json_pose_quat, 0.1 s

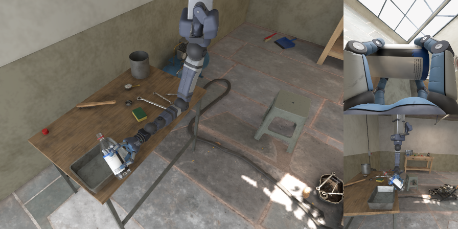R 533 -336 942, 85 -53 -2, -53 -84 -10, 90, tips 0 -56 146, 53 -4 146, -3 50 146, -53 5 146. Base. Camera 1064 21 1892, -67 -10 -73, -14 99 0
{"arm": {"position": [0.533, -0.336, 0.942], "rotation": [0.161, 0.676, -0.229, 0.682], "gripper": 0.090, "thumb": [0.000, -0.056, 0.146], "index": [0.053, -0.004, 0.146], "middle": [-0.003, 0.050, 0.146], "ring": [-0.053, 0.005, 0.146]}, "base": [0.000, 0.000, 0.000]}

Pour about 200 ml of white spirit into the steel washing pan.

{"arm": {"position": [0.500, -0.367, 0.959], "rotation": [0.234, 0.686, -0.205, 0.658], "gripper": 0.075, "thumb": [0.000, -0.039, 0.144], "index": [0.033, 0.000, 0.143], "middle": [0.000, 0.027, 0.142], "ring": [-0.027, 0.000, 0.141]}}
